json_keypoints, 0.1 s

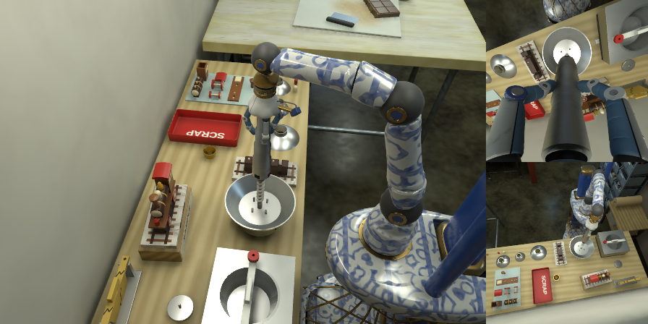R 463 -123 442, 0 0 -100, 73 68 0, 37, tips 0 -27 146, 22 13 145, -23 14 145. Base. Camera 391 683 1212, 11 -66 -74, -99 -15 -1
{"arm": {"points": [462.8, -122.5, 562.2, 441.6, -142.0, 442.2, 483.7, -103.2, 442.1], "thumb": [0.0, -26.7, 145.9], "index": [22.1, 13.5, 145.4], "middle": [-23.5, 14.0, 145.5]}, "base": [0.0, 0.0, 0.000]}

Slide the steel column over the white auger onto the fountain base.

{"arm": {"points": [462.6, -122.4, 520.0, 447.1, -136.9, 400.0, 478.3, -108.2, 400.0], "thumb": [0.0, 3.5, 129.8], "index": [-11.9, -7.9, 121.2], "middle": [11.0, -8.9, 120.9]}, "base": [0.0, -0.1, 0.000]}
